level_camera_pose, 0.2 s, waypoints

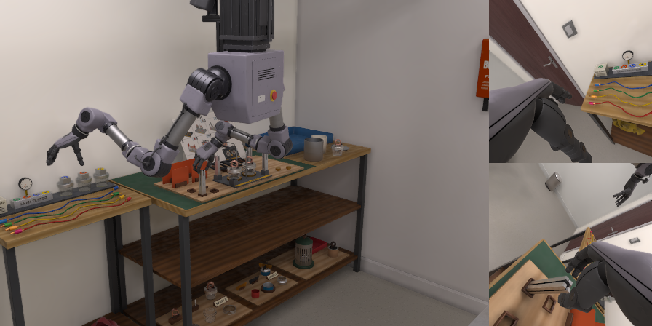R -209 745 2463, -28 92 27, -70 0 -71, 40, tips 15 19 125, 23 74 125, 5 74 125, -11 41 66, -27 38 59. L -707 570 1989, -9 99 9, 100 9 2, 96, tips 15 12 123, 26 -105 124, 5 -106 125, -16 -106 122, -40 -102 103. Base. Camera 897, 0 28 96, 100 0 0
R448686866472592527430500429040t500500500i500500500m500500500r500500500l500500500 L323642747491599509600509502096t500500500i500500500m500500500r500500500l500500500 B500500500

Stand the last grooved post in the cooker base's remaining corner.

R448690866472592527430500429040
